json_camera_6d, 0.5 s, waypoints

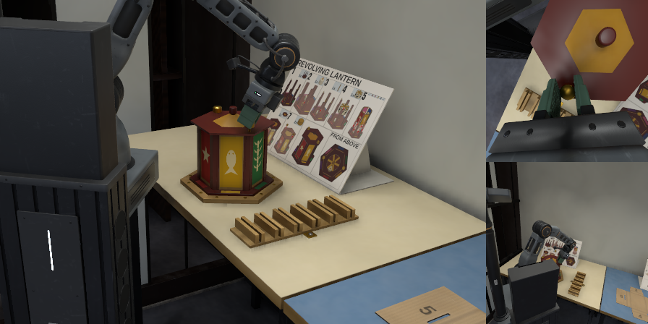R 13 -105 1452, -43 77 47, 34 -34 88, 24. Base. Camera 1449, 2 -93 -37
{"arm": {"position": [0.013, -0.105, 1.452], "rotation": [-0.835, -0.539, 0.114, 0.341, -0.342, 0.876], "gripper": 0.024}, "base": [0.000, 0.000, 0.000]}

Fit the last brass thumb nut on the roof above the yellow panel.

{"arm": {"position": [0.013, -0.099, 1.454], "rotation": [-0.835, -0.538, 0.115, 0.341, -0.342, 0.876], "gripper": 0.034}, "base": [-0.001, 0.000, 0.000]}
